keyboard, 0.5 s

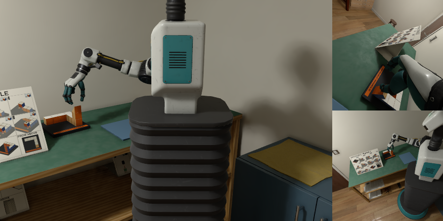R -439 471 1534, 1 100 -1, -67 0 -75, 48, tips 15 15 124, 24 78 125, 7 78 125, -10 40 66, -22 40 59. Base. Camera 639, 0 32 95, 100 -1 0

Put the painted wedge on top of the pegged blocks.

> d28 r8 s76 k1 q8
